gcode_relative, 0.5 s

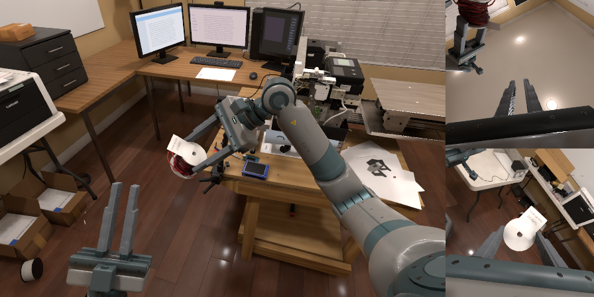R 587 -204 336, 36 67 -64, 90 -8 42, 73. L 471 -26 409, 51 -45 73, 52 84 16, 21. Head -29 39. Camera 129 -43 747, 68 -37 -63, -48 -88 0

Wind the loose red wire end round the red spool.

T1 G91 G1 X-4.3 Y-79.3 Z-54.7 A-7.4 B16.7 C-34.2 S63.6
